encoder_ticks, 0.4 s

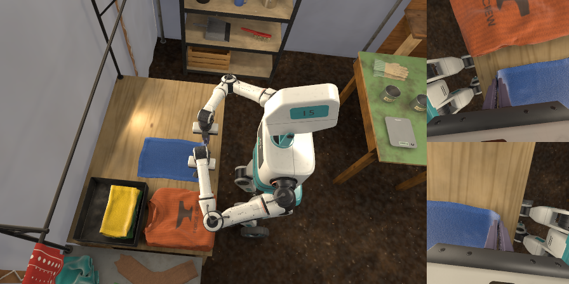R joints 66 37 -66 113 -101 106 163, 389 -143 882, -6 1 -100, -100 3 6, 5. L joints 70 20 -71 103 -102 106 164, 393 52 882, -7 1 -100, 99 -8 -7, 5. Torso joints 338. Base. Camera 389 586 2304, -2 -46 -89, -100 -6 6
2800,2466,1296,3334,902,3257,3903,5,2848,2280,1235,3224,889,3254,3918,5,338,0,0,2048

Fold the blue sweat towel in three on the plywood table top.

2801,2465,1297,3332,905,3259,3903,5,2848,2279,1235,3223,890,3256,3918,5,338,96,0,2046
